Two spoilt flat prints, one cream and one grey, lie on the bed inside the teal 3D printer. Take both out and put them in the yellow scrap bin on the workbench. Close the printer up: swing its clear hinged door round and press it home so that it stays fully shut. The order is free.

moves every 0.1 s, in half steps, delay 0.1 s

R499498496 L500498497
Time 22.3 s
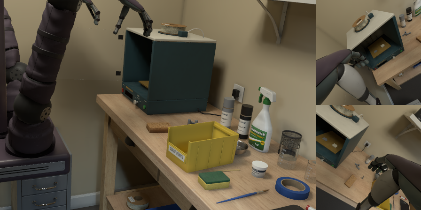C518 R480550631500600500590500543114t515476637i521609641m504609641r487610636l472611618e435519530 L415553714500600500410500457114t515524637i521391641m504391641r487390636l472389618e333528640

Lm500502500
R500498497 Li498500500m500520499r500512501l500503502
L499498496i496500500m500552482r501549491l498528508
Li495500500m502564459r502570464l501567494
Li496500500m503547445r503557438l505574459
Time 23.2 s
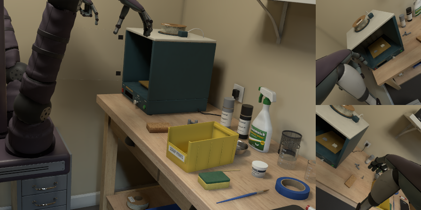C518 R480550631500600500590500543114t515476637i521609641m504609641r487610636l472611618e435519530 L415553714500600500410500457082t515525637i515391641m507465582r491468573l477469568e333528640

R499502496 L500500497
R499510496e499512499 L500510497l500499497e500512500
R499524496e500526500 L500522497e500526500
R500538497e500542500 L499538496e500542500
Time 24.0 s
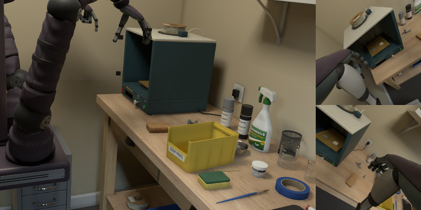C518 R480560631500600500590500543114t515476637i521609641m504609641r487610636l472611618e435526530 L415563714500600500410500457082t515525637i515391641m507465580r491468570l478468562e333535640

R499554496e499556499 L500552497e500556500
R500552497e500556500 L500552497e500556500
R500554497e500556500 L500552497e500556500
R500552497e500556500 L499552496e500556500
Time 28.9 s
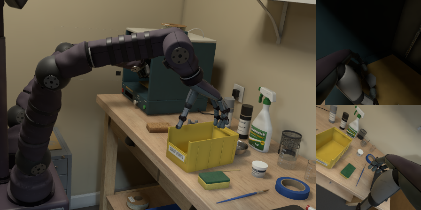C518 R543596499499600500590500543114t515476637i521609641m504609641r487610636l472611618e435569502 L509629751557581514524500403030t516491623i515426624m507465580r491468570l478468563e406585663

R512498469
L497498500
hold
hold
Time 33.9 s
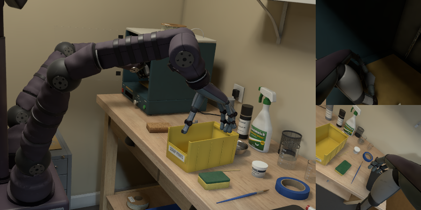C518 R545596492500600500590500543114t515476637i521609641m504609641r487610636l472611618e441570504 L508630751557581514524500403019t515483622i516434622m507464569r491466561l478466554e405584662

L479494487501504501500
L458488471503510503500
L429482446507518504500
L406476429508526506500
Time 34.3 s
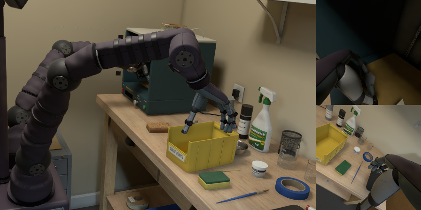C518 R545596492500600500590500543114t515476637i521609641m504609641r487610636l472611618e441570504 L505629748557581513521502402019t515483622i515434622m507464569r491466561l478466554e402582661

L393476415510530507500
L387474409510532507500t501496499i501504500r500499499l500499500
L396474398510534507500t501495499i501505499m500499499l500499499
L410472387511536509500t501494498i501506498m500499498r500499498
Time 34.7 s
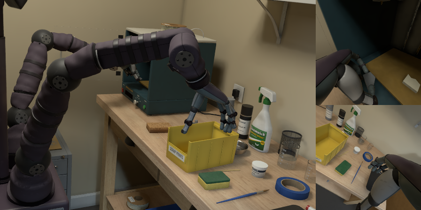C518 R545596492500600500590500543114t515476637i521609641m504609641r487610636l472611618e441570504 L489625735556583510505508400019t515483622i516434623m507464569r491465560l478466554e382572654

L433472373511538509500t500493498m500499498r500499498l499499499
L460472364513538510500i500507497m500500498l499499499
L491472358511538509500t500492499i501508497
L516474359511536509500m500500499
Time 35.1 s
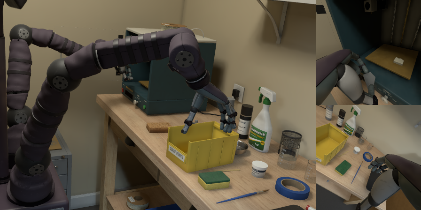C518 R545596492500600500590500543114t515476637i521609641m504609641r487610636l472611618e441570504 L479621715553585504485515402020t515483622i515434623m507463566r491464558l477464553e362567645

L539474362511534509500
L552476364511532509500t501493498i501507497
L560478364508532509500t500496498i500505498
L563480367508530509500t500496499i500504499m500500501
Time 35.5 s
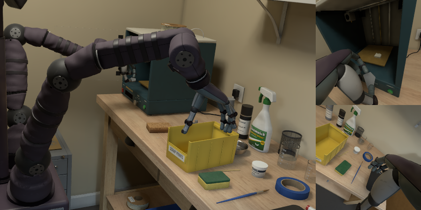C518 R545596492500600500590500543114t515476637i521609641m504609641r487610636l472611618e441570505 L485617692550587500466520408020t515483622i515434623m507463566r491464558l477464552e357567642

L566480367510530507500m500500502r500500501l501501501
L566484367510530507500
L569488367508528506500r500501502
L569492367508528506500
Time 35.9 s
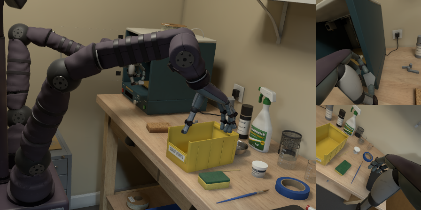C518 R545596492500600500590500543114t515476637i521609641m504609641r487610636l472611618e441570505 L495615671545589497451522416020t515483622i515434623m507463568r491464559l478465553e362566642

L570496368507526504500
L571500370508526506500
L573502371507524504500
L576506371507524504500
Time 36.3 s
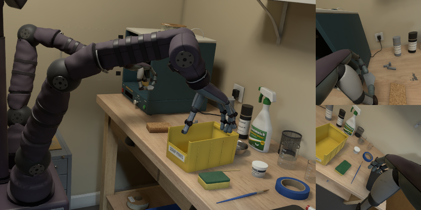C518 R545596492500600500590500543114t515476637i521609641m504609641r487610636l472611618e441570504 L507614650542591495438524425020t515483622i515434623m507463568r491465560l478465553e371566642

L576506371507524504500
L576508371508524503500
L574508373510524504500
L576508371507524504500
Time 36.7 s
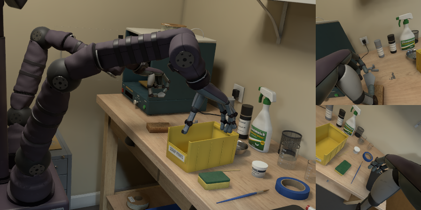C518 R546596492500600500590500543114t515476637i521609641m504609641r487610636l472611618e441570504 L520616629538592494428525435020t515483622i515434623m507463568r491465560l478465553e385567641

L574508373507524504500
L574508373507524504500
L574508373508524503500i501504498m500501501l500500501
L576506371508524503500
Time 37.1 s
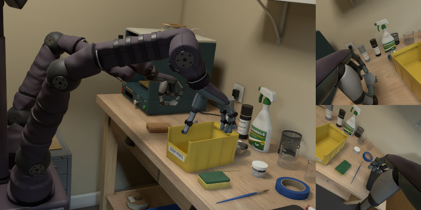C518 R546596492500600500590500543114t515476637i521609641m504609641r487610636l472611618e441570504 L532617609534594493420525446020t515483622i515434623m507463568r491465560l478465553e401570636

L576506371507522504500i501505498e606548442
L574508373507522504500i500504498m500499499r500499499l500500499
L574508373507524504500
L573508377508524503500t500495499i501505498
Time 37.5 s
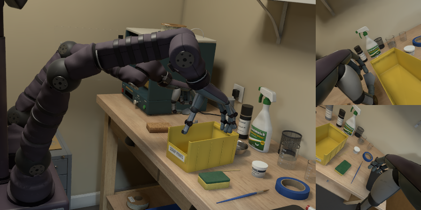C518 R546596492500600500590500543114t515476637i521609641m504609641r487610636l472611618e441570504 L545619588530595493413525458020t515483622i515434623m507463568r491464559l478465554e418577627

L564506388507520502500t500494499i501506498m500500499r500500499
L554506406506516503500i501507497l499499499
L539504429504512501500t500493499i501508497m500500498
L528502451503510500500i501507497r500499499
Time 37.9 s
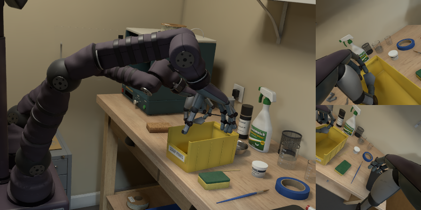C518 R546596492500600500590500543114t515476637i521609641m504609641r487610636l472611618e441570504 L555620570527596494408524469020t515483622i515434623m507463567r491464558l477465553e432587613

Lt501496499i501504498
L506498489m500500501r500500501l500501501
L500498497m500500502
Lt500496499i500504499m500501502r500501502
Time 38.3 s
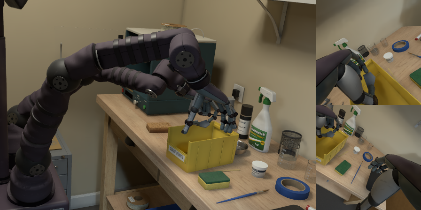C518 R545596492500600500590500543114t515476637i521609641m504609641r487610636l472611618e441570504 L558621565527596494407524473020t516483622i516434622m507463566r491464558l477465553e436593607

Lm500501502
hold
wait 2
L496498504
hold
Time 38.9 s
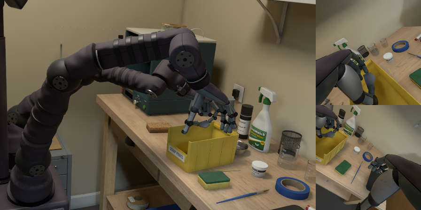C518 R545596492500600500590500543114t515476637i521609641m504609641r487610636l472611618e441570504 L558621565527596494407524473019t516483622i515434623m507464569r491464560l477465553e436593607

hold
hold
hold
L497524500501500507500
L499556501503500514500
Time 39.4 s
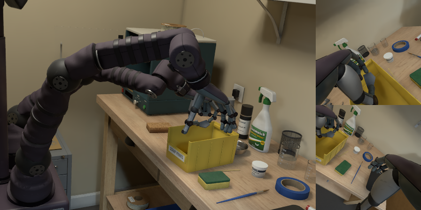C518 R546596492500600500590500543114t515476637i521609641m504609641r487610636l472611618e441570504 L558621566527596494407524473019t516483622i515434623m507464569r491464560l477465553e436592607

L500596500505500523500
L501622501508500528500
L501630501508500528500e546564478
L501628501508500528500
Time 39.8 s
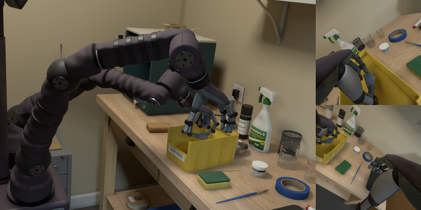C518 R546596492500600500590500543114t515476637i521609641m504609641r487610636l472611618e441570504 L558636566515599497405513473019t516483622i515434623m507464569r491464560l477465553e440597605

L501608501507500524500
L500586500505500520500t500497499i501503499l500500501
L497554500t500499500i500501500l500500501
Lt500501500i500499500l500500499
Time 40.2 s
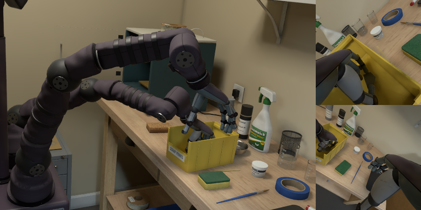C518 R546596492500600500590500543114t515476637i521609641m504609641r487610636l472611618e441570504 L558653566501600500404501473019t516483622i515434623m507464569r491464560l477465554e446607602

L496508501t499503500i500497500l500500499
Lt500505500i500495500
Lt499503500m500501505r500502504l501502504
Lm500501507r500502506l501503506
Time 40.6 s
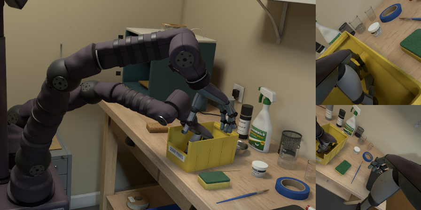C518 R545596492500600500590500543114t515476637i521609641m504609641r487610636l472611618e441570504 L558656566500600500404500473025t515487622i515430623m507464569r491464560l477465553e447609601

Lm500500508r500501507l501502507
Lm500500506r500501506l500501505
Lt501500500l500500503
Lr500501502l500500502
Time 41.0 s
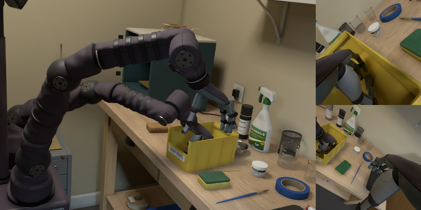C518 R546596492500600500590500543114t515476637i521609641m504609641r487610636l472611618e441570504 L558656566500600500404500473026t514488622i515429623m507465578r491467569l478468561e447609601

Lm500500501
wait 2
L496474501499500496500t500503501i500496501
L496448501497500491500
L494408503495500483500
L491380503493500476500
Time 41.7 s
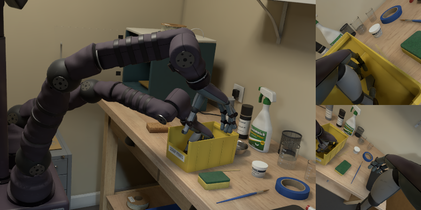C518 R546596492500600500590500543114t515476637i521609641m504609641r487610636l472611618e441570504 L558653566502600500404502473030t515490623i515426624m507465580r491468570l478468563e446608601

L489360505492498472500
L486356511492498472500e458436532
L473366532492494472500e448426553
L459382559492490474500
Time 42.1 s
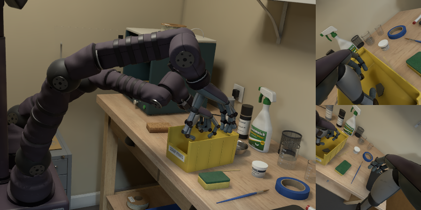C518 R545596492500600500590500543114t515476637i521609641m504609641r487610636l472611618e441570504 L557633566515599496405514472031t515490623i515425624m507465580r491468570l478468563e440598605

L441416588489486480500
L429450611489482486500
L422478623489480491500
L419490629492478494500
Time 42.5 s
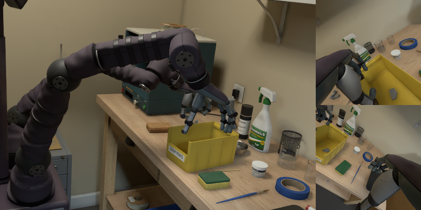C518 R545596492500600500590500543114t515476637i521609641m504609641r487610636l472611618e441570504 L551617577528596493409524465031t515490623i515425624m507465580r491468570l478468563e428584618

L417496627490478496500
L417498627492478497500
L419498629492478497500
L419498629492478497500
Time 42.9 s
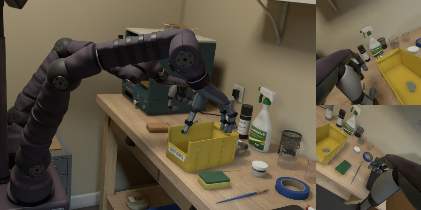C518 R545596492500600500590500543114t515476637i521609641m504609641r487610636l472611618e441570504 L538616597533594492415525453031t515490623i515425624m507465580r491468570l478468563e411574631

L419498629492478497500
L417498627490478496500
L419498629490478496500
L417498630490478496500
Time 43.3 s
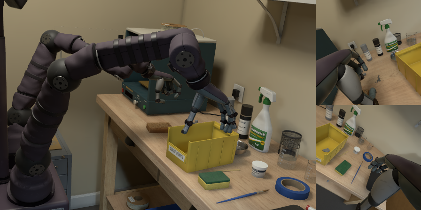C518 R545596492500600500590500543114t515476637i521609641m504609641r487610636l472611618e441570504 L526616618536593491422525442031t515490623i515425624m507465580r491468570l478468563e395568638

L417496627492478497500
L417496627492478497500
L419498626492476497500
L419498629490476496500
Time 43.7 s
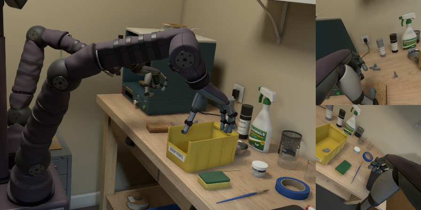C518 R545596492500600500590500543114t515476637i521609641m504609641r487610636l472611618e441570504 L513616638540591491431523432031t515490623i515425624m507465580r491468570l478468563e379566642

L420500627490476496500
L420502630489474494500
L421508629489470494500
L424510629487466493500
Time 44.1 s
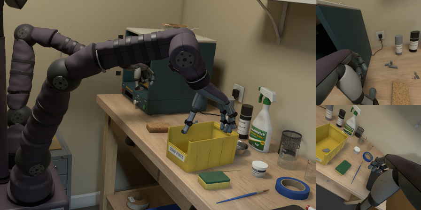C518 R545596492500600500590500543114t515476637i521609641m504609641r487610636l472611618e441570504 L501616659543590491441521422031t515490623i515425624m507465580r491468570l478468563e366566642

L426514630486462491500
L427518629483460491500
L433520626482456490500
L441522626482456490500
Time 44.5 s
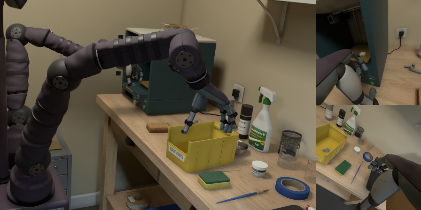C518 R545596492500600500590500543114t515476637i521609641m504609641r487610636l472611618e441570505 L490618680549587494458517411031t515490623i515425624m507465580r491468570l478468563e358567642

L461524627482454490500
L487524627483454491500
L525524621483458491500
L560520611487464493500
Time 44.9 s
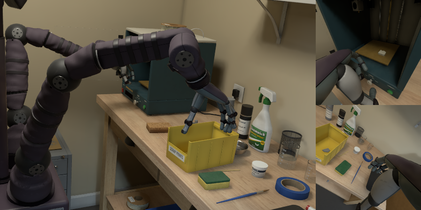C518 R545596492500600500590500543114t515476637i521609641m504609641r487610636l472611618e441570504 L483622700555584497483508402031t515490623i515425624m507465580r491468570l478468563e359567643

L593516596490472493500
L613512580493478496500
L625512569496484496500
L626514562496486496500
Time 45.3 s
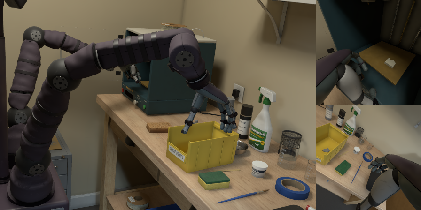C518 R545596492500600500590500543114t515476637i521609641m504609641r487610636l472611618e441570504 L495625717558582501500501400031t515490623i515425624m507465580r491468570l478468563e377569650

L614516554e622556540
L597516545
L572514534
L549512522
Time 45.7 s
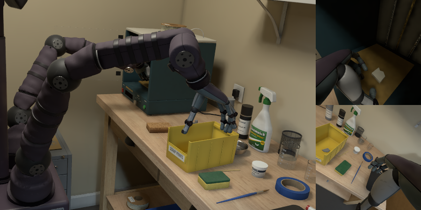C518 R546596492500600500590500543114t515476637i521609641m504609641r487610636l472611618e441570504 L514627727558581503506499400031t515490623i515425624m507465580r491468570l478468563e398577657

L528506512
hold
L504500501
hold
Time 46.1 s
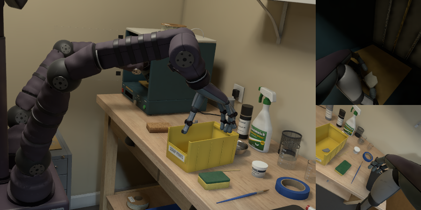C518 R545596492500600500590500543114t515476637i521609641m504609641r487610636l472611618e441570504 L521629729559581503506499400031t515490623i515425624m507465580r491468570l478468563e404582659

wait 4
L499498499
hold
hold
L500500500
L501502501
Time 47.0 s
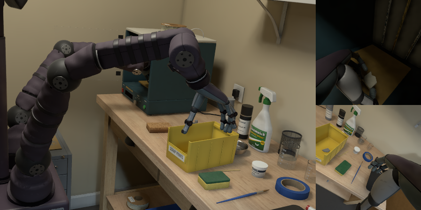C518 R545596492500600500590500543114t515476637i521609641m504609641r487610636l472611618e441570504 L521629729559581503506500400031t515490623i515425624m507465580r491468570l478468563e405582659

L504506501
L506510503
L506512503
L503512503
